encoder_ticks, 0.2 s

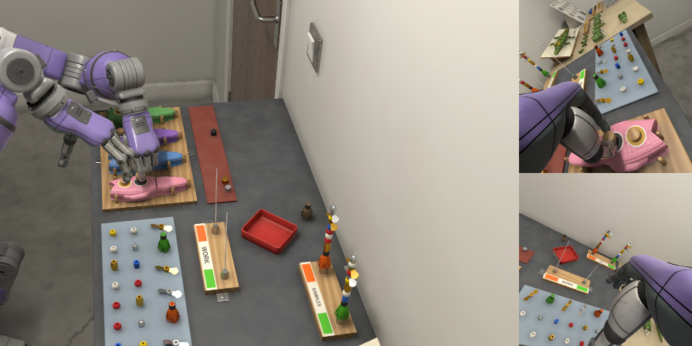R joints 129 59 -61 107 -103 98 -136, 521 -255 302, 0 0 -100, 100 0 0, 96, tips 15 -12 123, 21 106 124, 4 106 125, -13 107 122. L joints 83 22 -44 100 60 -84 -5, 533 0 71, 0 0 -100, -50 86 0, 6, tips 15 -32 124, 16 -63 126, 7 -44 67, -10 -41 59. Torso joints 380. Base. Camera 828 -1165 1088, -2 76 -65, 100 7 6
3510,2715,1356,3263,879,3163,495,96,15,-12,123,21,106,124,4,106,125,-13,107,122,2993,2298,1553,3190,2728,1090,1995,6,15,-32,124,16,-63,126,7,-44,67,-10,-41,59,380,0,0,2048

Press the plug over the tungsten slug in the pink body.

3510,2715,1355,3263,879,3163,495,96,15,-12,123,21,106,124,4,106,125,-13,107,122,2991,2298,1552,3189,2727,1092,1994,0,16,-39,123,16,-57,124,7,-44,67,-10,-41,59,380,0,0,2048
